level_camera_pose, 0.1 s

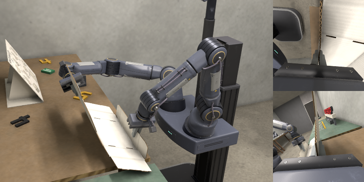R -256 641 1312, 41 13 -90, -89 29 -36, 3. L 12 791 1205, -26 92 30, -92 -14 -37, 3. Base. Camera 844, 1 43 90, 100 -2 0
R436660578541513410411529464003 L503698551474592530408486463003 B500500500

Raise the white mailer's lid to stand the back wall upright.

R439666579540513409409516462000 L501698551481593532408494462000
